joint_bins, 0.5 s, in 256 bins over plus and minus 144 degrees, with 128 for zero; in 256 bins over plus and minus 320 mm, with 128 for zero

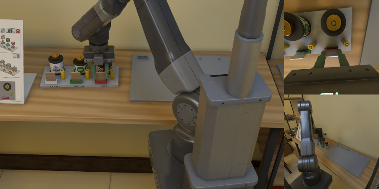R joints -40 45 90 -1 44 47, 479 264 50, 1 0 -100, -12 -99 0, 35. Torso joints 442. Base. Camera -807 298 975, 77 -12 -62, -14 -99 1

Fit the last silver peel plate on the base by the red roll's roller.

128 128 128 128 128 128 122 128 128 128 128
